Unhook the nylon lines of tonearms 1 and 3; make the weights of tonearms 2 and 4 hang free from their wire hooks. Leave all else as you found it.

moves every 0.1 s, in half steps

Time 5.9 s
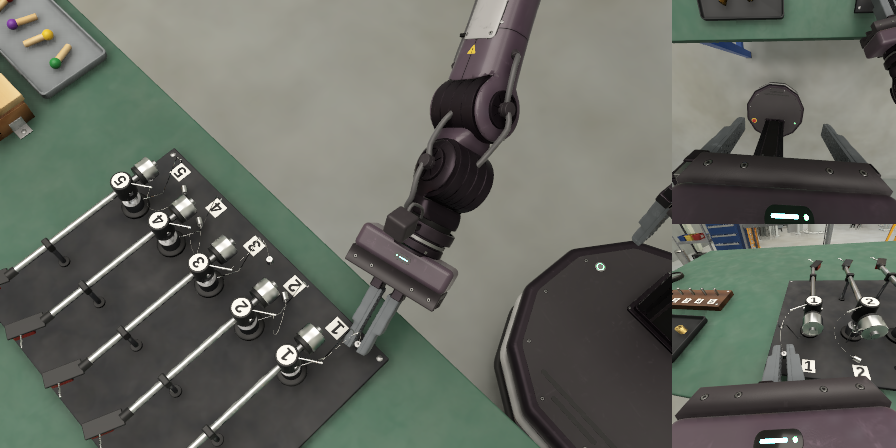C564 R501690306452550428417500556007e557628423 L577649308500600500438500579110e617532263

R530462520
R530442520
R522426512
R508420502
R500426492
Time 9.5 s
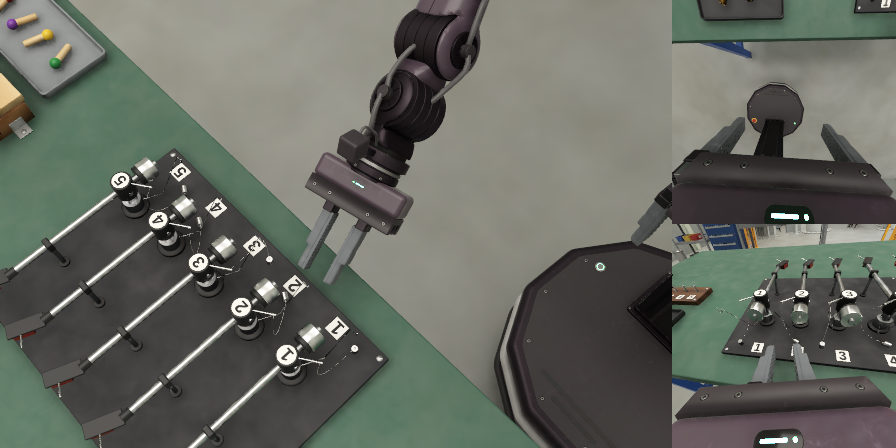C564 R488689329452550428417501556025e554611433 L577649308500600500438500579110e617532263

R446492550
R459496531
R478496515
R495498505
hold
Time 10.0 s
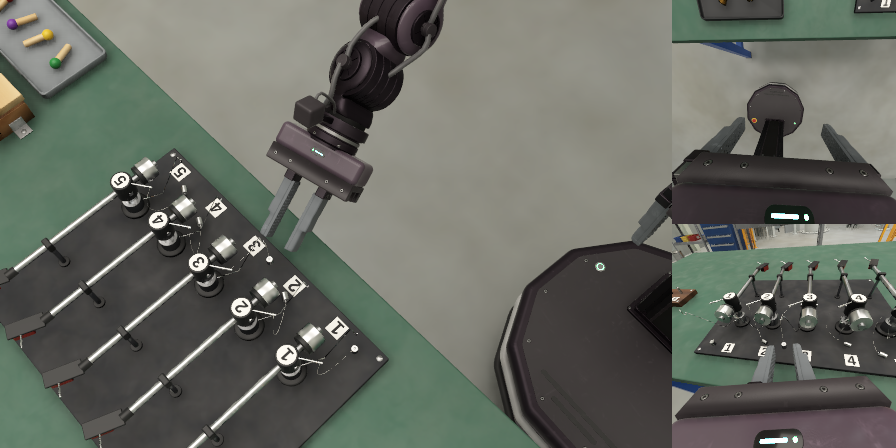C564 R478688337452550428417501556025e552608433 L577649308500600500438500579110e618532263

hold
R495506488501500502496
R487514478
R487512476500500500500
R491506479
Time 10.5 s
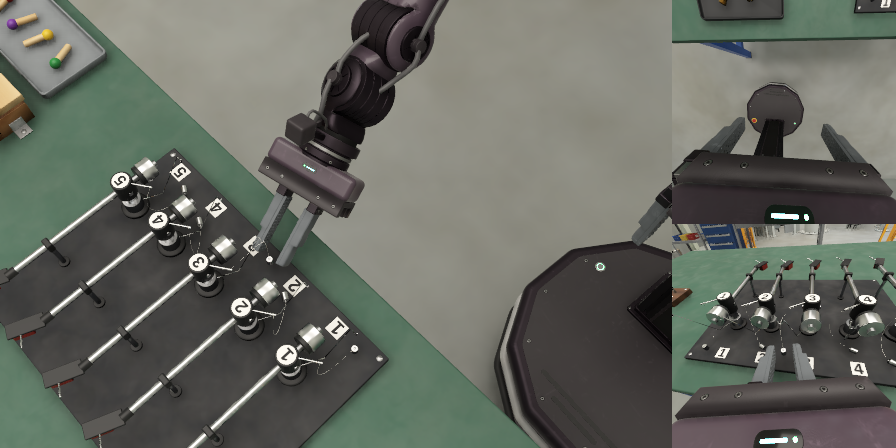C564 R475691333452550428417500556021e552613430 L577649308500600500438500579110e618532263

R495502486
R501498496500500500496
hold
R504496501500500500496
hold
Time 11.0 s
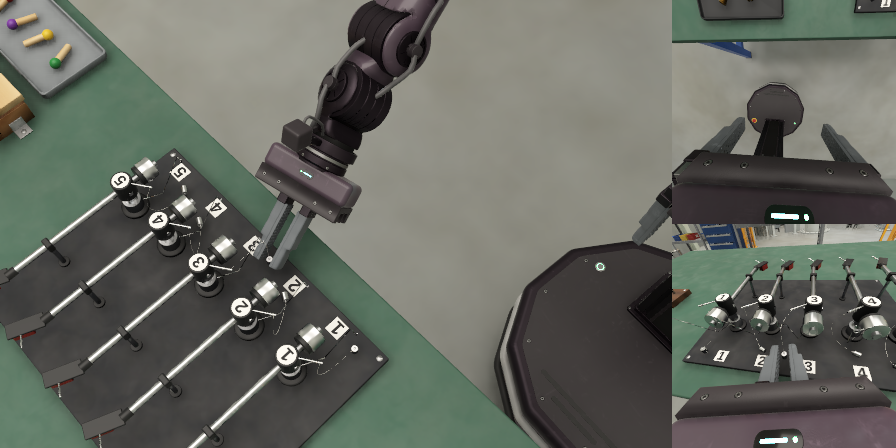C564 R475691332452550428417500556013e552615429 L577649308500600500438500579110e618532263

R502498500500500500497
hold
R502498499500500500497
hold
hold
hold
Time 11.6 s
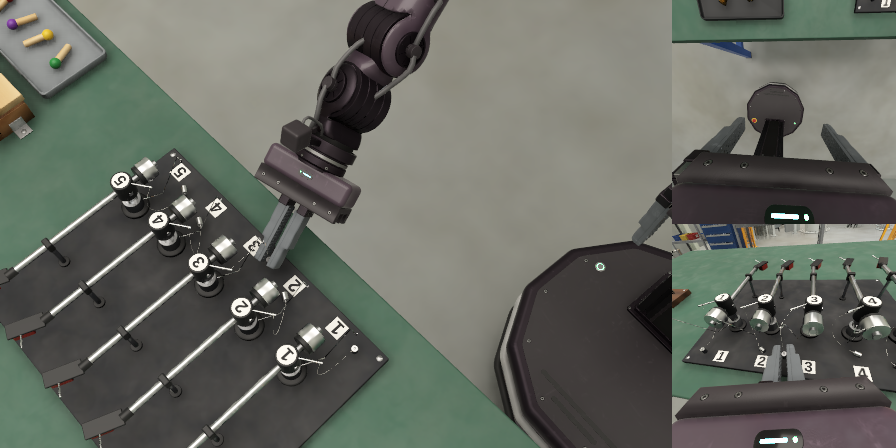C564 R475691332452550428417500556007e552615429 L577649308500600500438500579110e618532263

R504496501500500502497
R504496501500500502505
hold
hold
hold
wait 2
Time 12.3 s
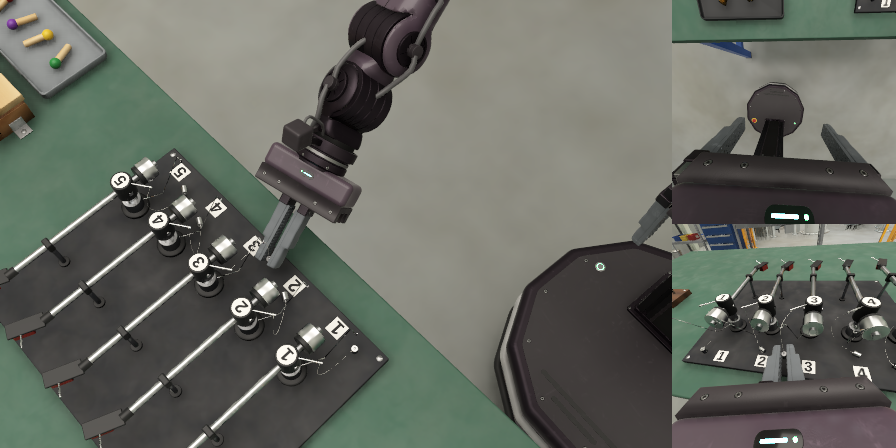C564 R475691332452550428417500556007e552615429 L577649308500600500438500579110e618532263

R517482513
R531462524
R530438522
R522424512500500500500
R510420500
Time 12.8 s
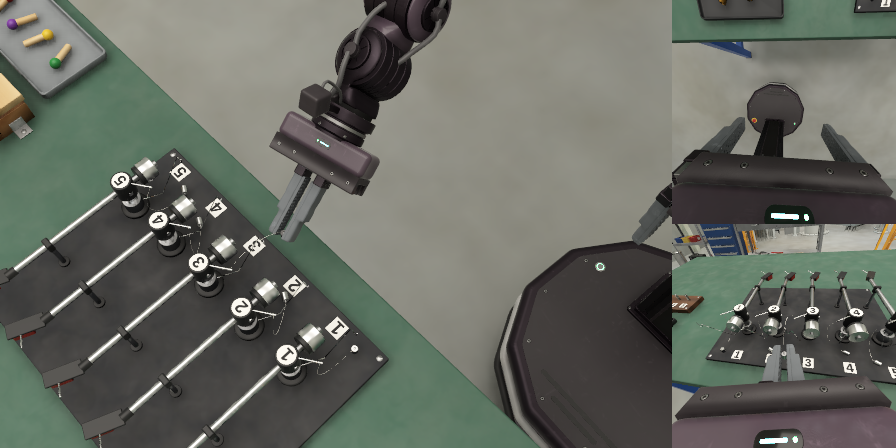C564 R480679336451550428417500556007e550599435 L577649309500600500438500579110e618532263

R502424492
R496434483
R496448474
R506470467
R522496462
